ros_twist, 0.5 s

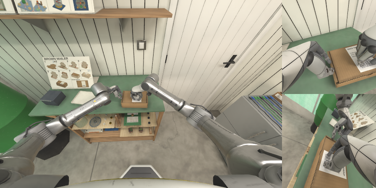R 625 38 84, 1 0 -100, 19 98 0, 10, tips 16 32 133, 17 70 134, 7 47 78, -11 44 69. L 656 165 86, -1 -43 -90, -100 -6 4, 7, tips 16 -32 133, 18 -63 133, 7 -47 78, -11 -44 69. Base. Head 0 48. Camera 129 1 695, 67 0 -74, 0 -100 0

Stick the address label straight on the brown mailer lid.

right_twist: {linear: {x: -0.014, y: 0.000, z: 0.001}, angular: {x: 0.00, y: 0.00, z: 0.00}}
right_gripper: {position: 0.016}
right_thumb: {thumb_x: 0.000, thumb_y: 0.000, thumb_z: 0.000}
right_index: {index_x: 0.000, index_y: 0.000, index_z: 0.000}
right_middle: {middle_x: 0.000, middle_y: 0.000, middle_z: 0.000}
right_ring: {ring_x: 0.000, ring_y: 0.000, ring_z: 0.000}
left_twist: {linear: {x: 0.000, y: 0.000, z: 0.000}, angular: {x: 0.00, y: 0.00, z: 0.00}}
left_gripper: {position: 0.015}
left_thumb: {thumb_x: -0.003, thumb_y: 0.032, thumb_z: 0.009}
left_index: {index_x: -0.006, index_y: -0.029, index_z: 0.008}
left_middle: {middle_x: 0.000, middle_y: 0.000, middle_z: 0.007}
left_ring: {ring_x: 0.000, ring_y: 0.000, ring_z: 0.007}
cmd_vel: {linear: {x: 0.000, y: 0.000}, angular: {z: 0.000}}
head: {pan: 0.00, tilt: 0.00}
